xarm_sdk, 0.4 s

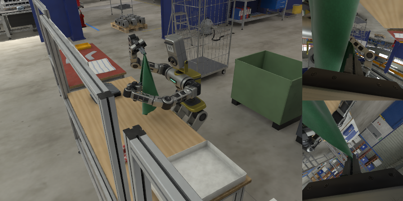R 367 16 1388, 0 95 -31, -87 15 47, 3. L 412 -10 1138, -75 -64 -14, 65 -76 0, 3. Base. Camera 1058 1549 1977, -37 -78 -51, -89 46 -6
right.set_servo_cartesian([366.7, 15.9, 1387.9, 123.2, 55.6, -151.4])
right.set_gripper_position(22)
left.set_servo_cartesian([412.0, -9.5, 1137.9, 178.4, 81.9, 38.7])
left.set_gripper_position(24)
base.move(0.0, 0.0, 0.0)

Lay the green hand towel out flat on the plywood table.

right.set_servo_cartesian([366.6, 15.9, 1388.1, 123.1, 55.6, -151.5])
right.set_gripper_position(18)
left.set_servo_cartesian([416.3, -5.6, 1138.9, 178.4, 81.9, 40.2])
left.set_gripper_position(20)
base.move(-0.1, 0.0, 0.0)
